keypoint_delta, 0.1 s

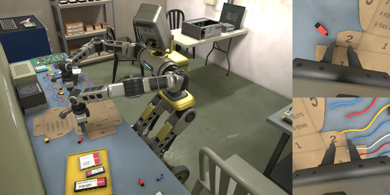R -468 773 1152, 4 99 -10, -40 10 91, 33. L -329 773 862, -4 99 10, -41 -11 90, 34. Base. Camera 815, 1 56 83, 100 -1 0

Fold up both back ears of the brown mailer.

R500525500501499500501499500 L501525499500500500500500500 B500500500
